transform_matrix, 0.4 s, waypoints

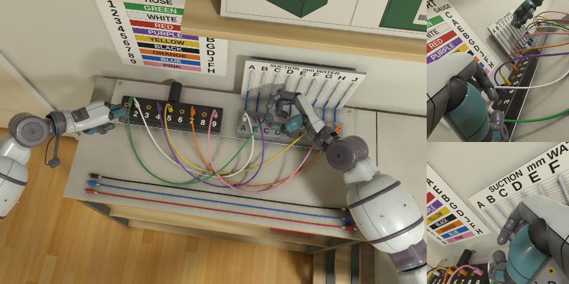R 938 -78 144, -1 92 -39, 100 1 0, 3, tips 24 42 133, 27 75 135, 9 54 93. L 858 350 94, 32 -30 -90, -52 74 -43, 9, tips 24 -37 133, 26 -79 136, 8 -54 92. Base. Camera 478 -9 1094, 34 6 -94, 16 -99 -1
right matrix: -0.007 1.000 -0.011 0.938 0.389 0.012 0.921 -0.078 0.921 0.002 -0.389 0.144; gripper: 0.003; thumb: 0.024 0.042 0.133; index: 0.027 0.075 0.135; middle: 0.009 0.054 0.093
left matrix: -0.792 -0.521 0.318 0.858 -0.605 0.739 -0.297 0.350 -0.080 -0.427 -0.900 0.094; gripper: 0.009; thumb: 0.024 -0.037 0.133; index: 0.026 -0.079 0.136; middle: 0.008 -0.054 0.092
base: 0.000 0.000 0.000

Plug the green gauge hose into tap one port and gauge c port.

right matrix: -0.007 1.000 -0.010 0.938 0.389 0.012 0.921 -0.078 0.921 0.002 -0.389 0.144; thumb: 0.024 0.041 0.133; index: 0.026 0.076 0.135; middle: 0.008 0.054 0.093
left matrix: -0.820 -0.365 0.441 0.850 -0.483 0.855 -0.190 0.343 -0.308 -0.369 -0.877 0.077; gripper: 0.008; thumb: 0.024 -0.038 0.134; index: 0.026 -0.078 0.136; middle: 0.008 -0.054 0.093
